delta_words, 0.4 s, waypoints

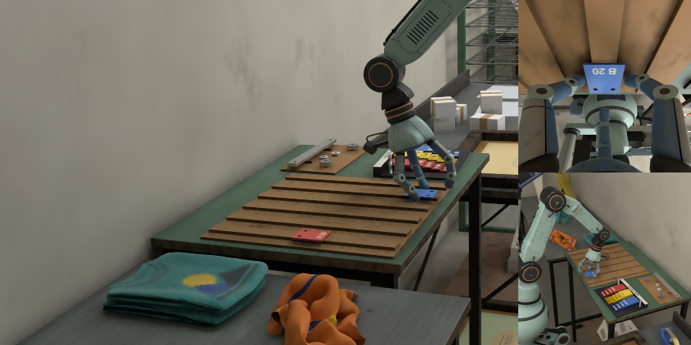R 310 529 1688, 31 94 -14, 80 -17 58, 66, tips 0 -41 147, 36 21 147, -35 20 147. Base. Camera 559, -2 27 96, 100 7 0

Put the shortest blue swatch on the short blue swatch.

R down 2 tipaway 0 close 10t500505500i496497500m505497500 B500500500
